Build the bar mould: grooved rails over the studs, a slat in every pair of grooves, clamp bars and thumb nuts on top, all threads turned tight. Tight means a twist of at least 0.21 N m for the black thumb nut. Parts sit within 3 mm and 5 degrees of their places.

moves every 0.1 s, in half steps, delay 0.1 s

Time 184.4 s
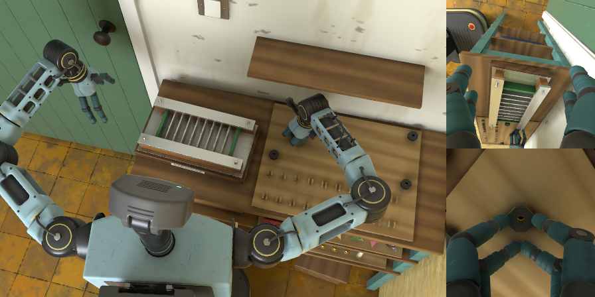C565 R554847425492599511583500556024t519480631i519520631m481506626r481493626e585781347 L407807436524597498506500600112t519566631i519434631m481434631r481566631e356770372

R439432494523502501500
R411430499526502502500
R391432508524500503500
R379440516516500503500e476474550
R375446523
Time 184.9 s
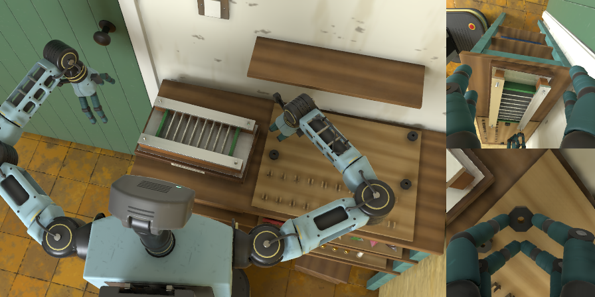C565 R539832426492596527583491554024t519481630i519521631m481506627r481493627e585777348 L407807435524597498506500600112t519566631i519434631m481434631r481566631e356770372

R373452528501498504500
R371460531
R369466529497498503500e424472591
R369472529497498503500e415472588
R367476530494498502500
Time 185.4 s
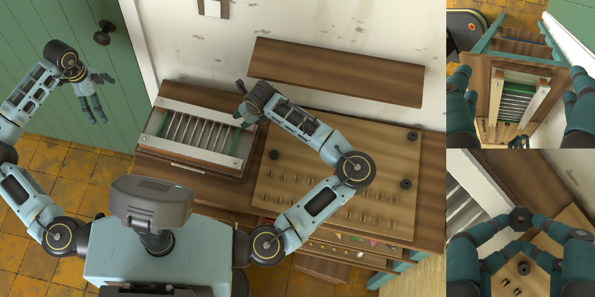C565 R514824432491596528583492555024t519481630i519521631m481506627r481493627e575772363 L407807436524597498506500600112t519566631i519434631m481434631r481566631e356770372

R367480530494498502500
R367484530494498502500
R365486531494496502500
R365488531494496502500e374492553
R367490530494498500500
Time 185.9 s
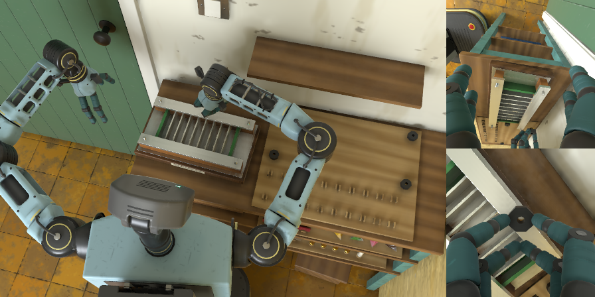C565 R485820438490597522582496556024t519481630i519521631m481506627r481493627e552768380 L407807436524597498506500600112t519566631i519434631m481434631r481566631e356770372

R367496530494498502500
R371502529494498502500
R386518526496498501500
R410530520498498501500
R444540514
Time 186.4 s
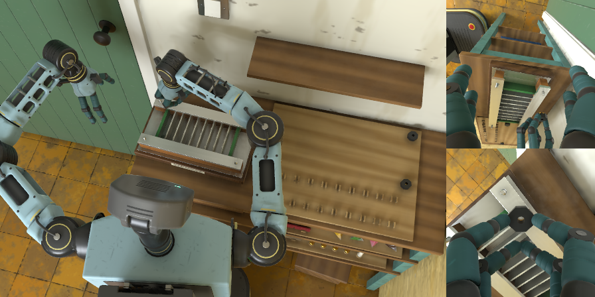C565 R454820445490598515581500558024t519481630i519521631m481506627r481493627e516771387 L407807436524597498506500600112t519566631i519434631m481434631r481566631e356771372

R471540507
R492530502501500502500
hold
hold
R504500499502500499500
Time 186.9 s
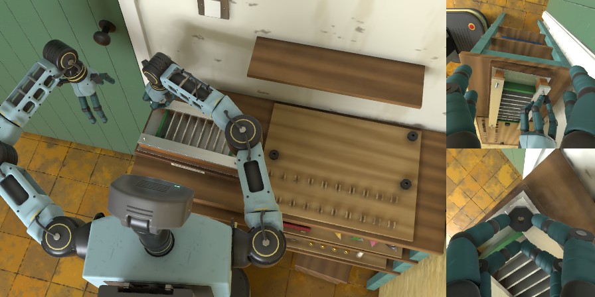C565 R448827447489598515581500558024t519481630i519521631m481506627r481493627e511774387 L407807436524597498506500600112t519566631i519434631m481434631r481566631e356771372

hold
hold
hold
R501500496
R501504496
R503506495
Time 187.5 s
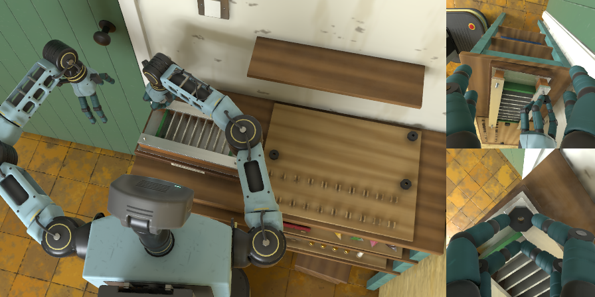C565 R448827447489598515581500558024t519481630i519521631m481506627r481493627e511774387 L407807436524597498506500600112t519566631i519434631m481434631r481566631e356771372

R503508497
R503508497
R501510497
R501508497
R501508497
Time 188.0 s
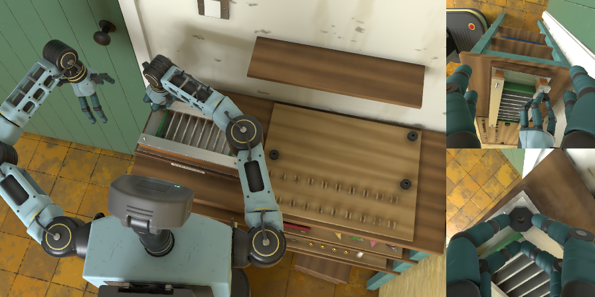C565 R448829447489598515581500559024t519481630i519521631m481506627r481493627e512775387 L407807436524597498506500600112t519566631i519434631m481434631r481566631e356771372

hold
R503502497
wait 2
Rt500510497i500484495m500497498r500504498
Rt500503499i500494498m500499499r500501499
Rt500499500i500501500m500501500r500499500
Rt500497500i500503500m500503500r500497500
Rt500495500i500505500m500505501r500495501
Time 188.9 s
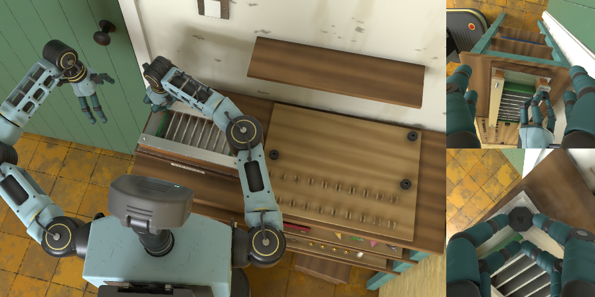C565 R448830447489598515581500559027t519479631i519522631m481507627r481492627e512776387 L407807436524597498506500600112t519566631i519434631m481434631r481566631e356771372

Rt500492500i500508500m500515503r500486503
R501498497t500495500i500504500m500515503r500485503
Rt500499500i500501500m500513503r500487503
Rm500508501
Rm500505501r500495501
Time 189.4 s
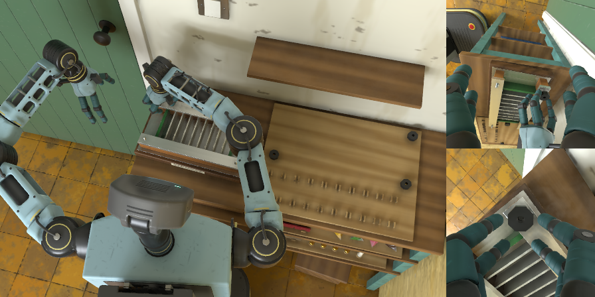C565 R448830447489598515581500558039t519473631i519528631m481524630r481476630e512776387 L407807436524597498506500600112t519566631i519434631m481434631r481566631e356771372

R504496499
R505484496e497486499
R510468493t500504500i500495500m500496500r500504500
R526456483499500498500
R550452473497500499500t500504500i500495500m500495500
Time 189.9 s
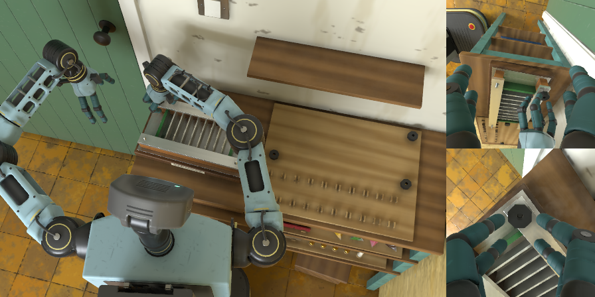C565 R449827446489598516581499559034t519475631i519525631m481525631r481475631e512774387 L407807436524597498506500600112t519566631i519434631m481434631r481566631e356771372

R580462462495502497500t500504500i500495500m500495500r500504500
R606476451493504498500t500500501i500499500m500499500r500501500
R621492444492504496500t500504499i500493498m500494498r500507498
R627502443492504496500t500502500i500498500m500499500r500502500e623492477
R627510443490504495500t500505499i500493499m500494499r500506499e614498470
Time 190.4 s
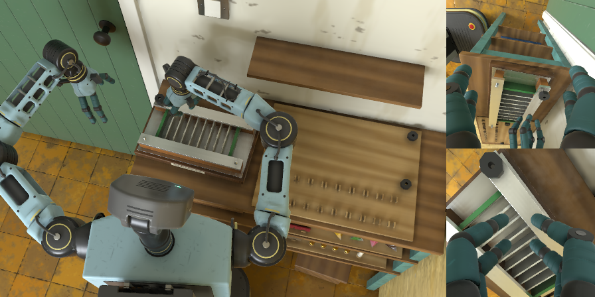C565 R468821438491599513582500557023t519480631i519519630m481519630r481481630e532769386 L407807436524597498506500600112t519566631i519434631m481434631r481566631e356771372

R627512443490504495500t500499501i500501501m500502501r500498501e611500460
R627516443490504495500t500504499i500494499m500494499r500505499e605506454
R629516444492504494500t500499501i500503501m500502501r500498501e602508446
R627518445492504494500e596512440
R627520445490504495500e589514436
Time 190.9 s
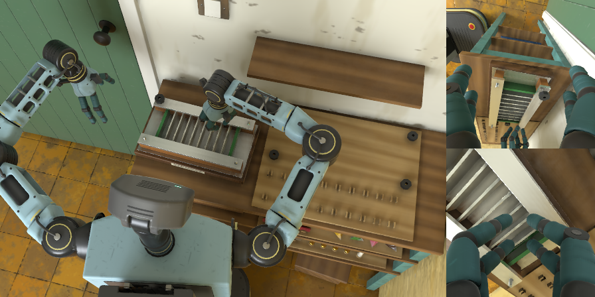C565 R495824426494599509584500555018t519482631i519516631m481516630r481483630e557769377 L407807436524597498506500600112t519566631i519434631m481434631r481566631e356771372

R627524445490504495500t500499500
R626526447490504495500
R624532448492504494500
R619540451492502494500
R604550456492502494500
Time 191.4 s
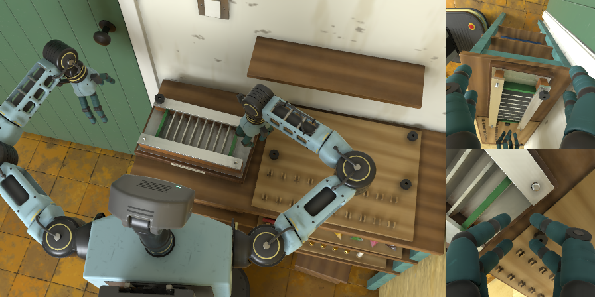C565 R521830415498600504585500552022t519481631i519519631m481518631r481481631e576773361 L407807436524597498506500600112t519566631i519434631m481434631r481566631e356771372

R583558465
R553556477495502497500
R529548486
R513530494
R503514497499500498500
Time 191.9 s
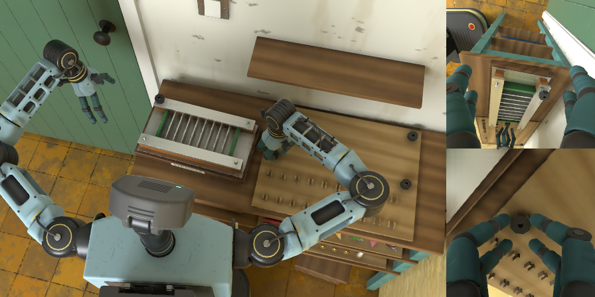C565 R535841409499600500586501551022t519481631i519519631m481518631r481481631e584779350 L407807436524597498506500600112t519566631i519434631m481434631r481566631e356771372

hold
hold
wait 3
R497498499
hold
hold
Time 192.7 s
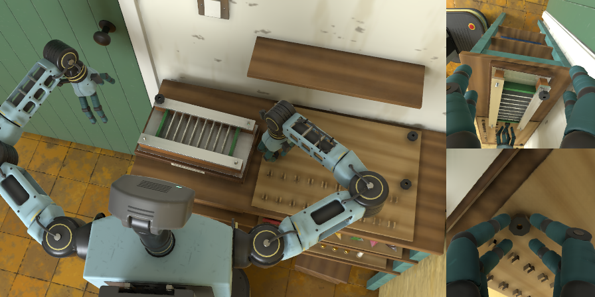C565 R535842409500600500586500551022t519481631i519519631m481518631r481481631e584779350 L407807436524597498506500600112t519566631i519434631m481434631r481566631e356771372

hold
R499508498
R499518498e497500505
R499526498e497500505
R499526496t500505500i500495500m500495500r500505500
R499518496
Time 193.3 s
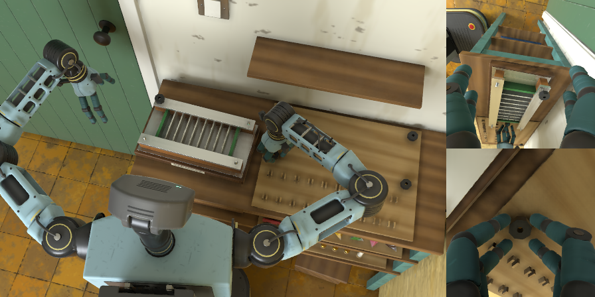C565 R535845409500600500586500551022t519481631i519519631m481518631r481481631e583779351 L407807436524597498506500600112t519566631i519434631m481434631r481566631e356771372

R499508498t500505500i500495500m500495500r500505500
Rt500502499i500497499m500497499r500502499
R499500498502500499500t500506498i500491497m500491497r500508497
R499500498t500503499i500496499m500496499r500504499
Rt500506498i500490497m500491497r500510497
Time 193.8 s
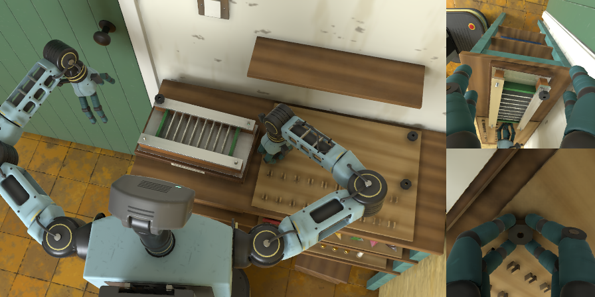C565 R535847409500600500586500551009t519487630i519512630m481512630r481487630e583780351 L407807436524597498506500600112t519566631i519434631m481434631r481566631e356771372

Rt500510496i500484493m500485493r500516493
R499496498
R497482499t500507497i500488494m500489494r500512494
R489464499t499505498i500491496m500491496r500510496
R465444501t499501500i500495498m500497499r500506498
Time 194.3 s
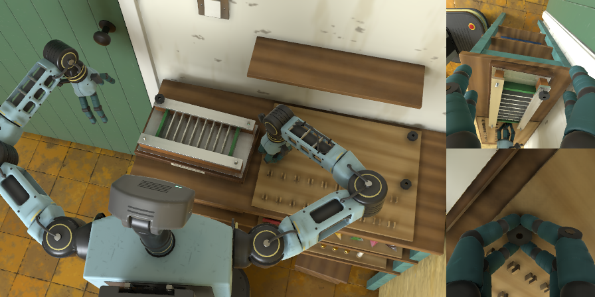C565 R535847409500600500586500551000t519493628i519507629m481506628r481491629e584780351 L407807436524597498506500600112t519566631i519434631m481434631r481566631e356771372

R436434504500502500500t499500500i500497498m500499499r500504498
R406434507t499499500i500498499m500499500r500503499
R383442508t499499500i500500499m500501500r500501499e443466577
R370454508499502503500t499499501m500501501r500501500
R365460510i500499499m500499500r500502499
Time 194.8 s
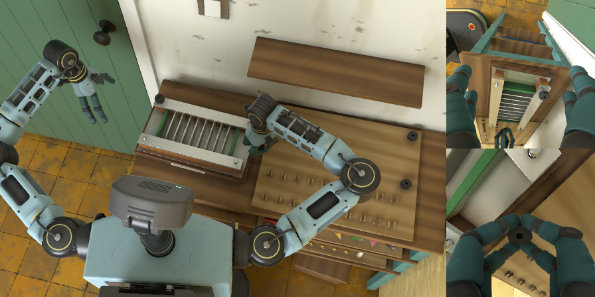C565 R521834410501600500586499551000t519491629i519508629m481507629r481491629e578775360 L407807436524597498506500600112t519566631i519434631m481434631r481566631e356771372

R362466509t499501500i500497499m500497499r500504498
R362470509m500498499
R362472509501502502500t499499500i500499500m500499500r500502499e394478570
R362474509m500501500r500501500e387478561
R360474509t499498501i500501500m500501501r500501500e380480553
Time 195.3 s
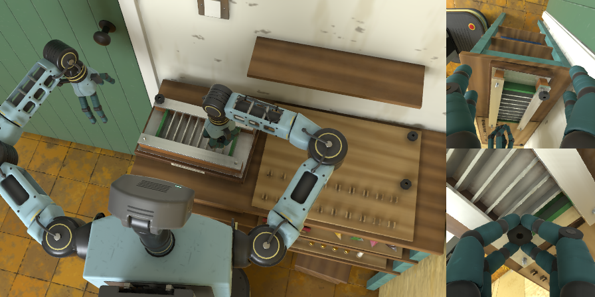C565 R491827413500600500587500550000t519492629i519508629m481507629r481491629e559770377 L407807436524597498506500600112t519566631i519434631m481434631r481566631e356771372

R361476511501502502500r500501500e376486544
R361476511i500501500
R363478510
R362484509503502501500m500502501r500499500
R366492509t499498501i500502501m500503501
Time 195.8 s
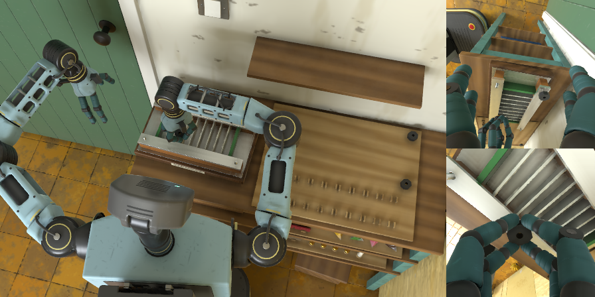C565 R461821415500600499587500549002t519491630i519509629m481507629r481491630e531766386 L407807436524597498506500600112t519566631i519434631m481434631r481566631e356770372

R381506509t499497501r500498501
R401520506i500502501
R436534504t499499501i500501501m500502501r500499501
R467538502t499500500e463520495
R490528503i500499500e487510498
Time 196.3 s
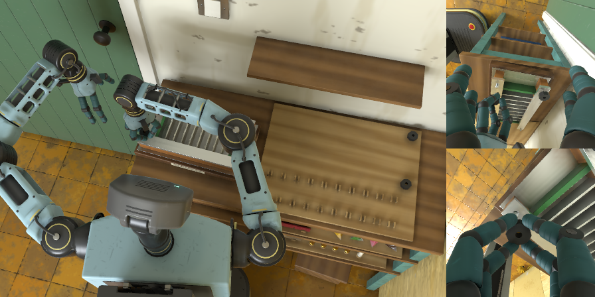C565 R436823417501600499588500548006t519488631i519510630m481509630r481490630e506769385 L407807436524597498506500600112t519566631i519434631m481434631r481566631e356770372

Ri500499500
hold
Ri500501500
hold
Rt499500500m500501500r500499500
hold
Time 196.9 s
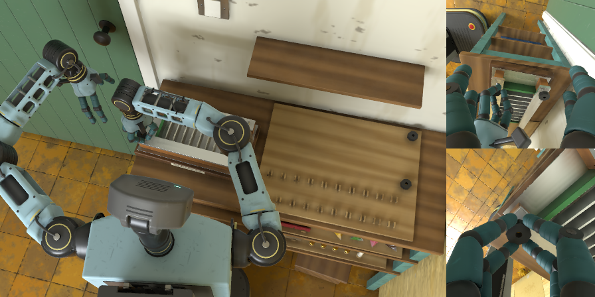C565 R435827418500600500588500548006t519489631i519511630m481510630r481490630e504770385 L407807436524597498506500600112t519566631i519434631m481434631r481566631e356771372

R503500497
R505500496
Ri500499500
Rt499501500r500501500
Rm500499500
hold
